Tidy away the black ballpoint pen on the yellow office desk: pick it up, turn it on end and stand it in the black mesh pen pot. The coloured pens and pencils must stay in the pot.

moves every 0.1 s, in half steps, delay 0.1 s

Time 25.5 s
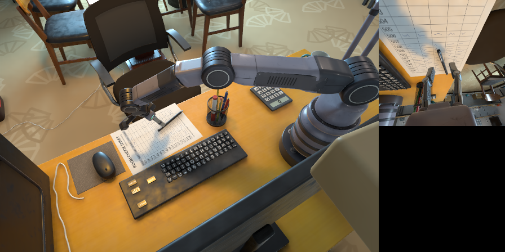C553 R464679393528591532426500567034

R504548504
R500540502500500500488
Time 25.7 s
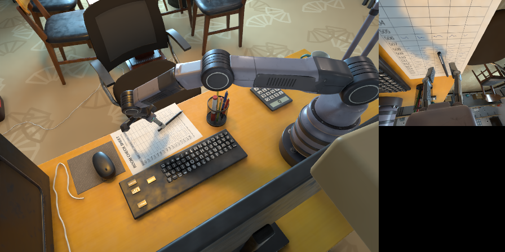C553 R465683393529591531426500568034

R500526500
R500514500
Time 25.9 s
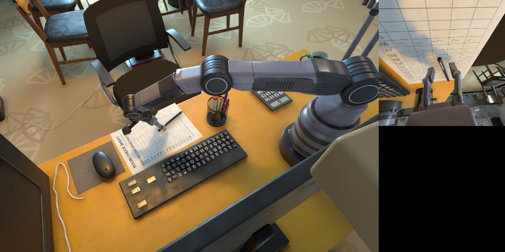C553 R465688393529591531427500568033

R500508500
hold
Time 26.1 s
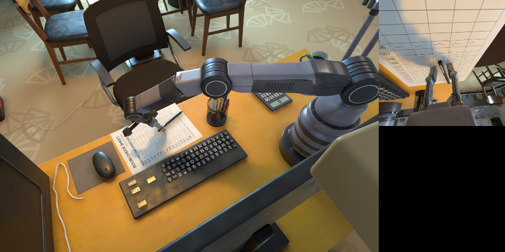C553 R465690393529591531426500568022

hold
R498498500500500502478
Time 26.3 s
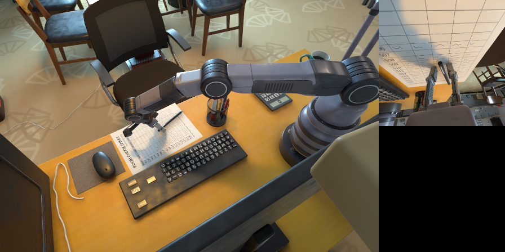C553 R465690393529591531426500568022

hold
R500500500
